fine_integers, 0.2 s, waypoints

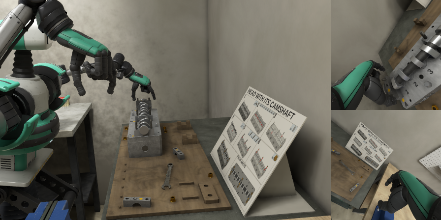R 347 -346 1216, 0 0 -100, 100 1 0, 30, tips 15 16 125, 15 78 126, 6 44 74, -10 40 66, -22 39 59. L 435 449 1013, 3 31 -95, -100 7 -1, 57, tips 15 1 125, 15 -99 125, 6 -44 64, -10 -42 56, -22 -42 52. Base. Camera 466 -1036 1341, 5 97 -26, 100 -6 -5
34716,-34648,121552,22109,22282,-28,3024,1468,1553,12455,1500,7783,12570,620,4371,7387,-977,4016,6582,-2153,3925,5950,43531,44950,101305,-19747,21074,3102,5711,1469,59,12452,1470,-9855,12548,604,-4449,6359,-1003,-4231,5631,-2229,-4160,5160,0,0,0

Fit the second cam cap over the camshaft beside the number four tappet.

34766,-34664,121527,22111,22286,-34,3038,1473,1559,12456,1501,7782,12568,613,4396,7412,-978,4018,6596,-2137,3925,5953,45251,40050,102728,-18259,22702,2522,6288,1470,712,12441,1480,-10005,12550,605,-4289,7084,-1004,-4089,6134,-2177,-4024,5671,0,0,0
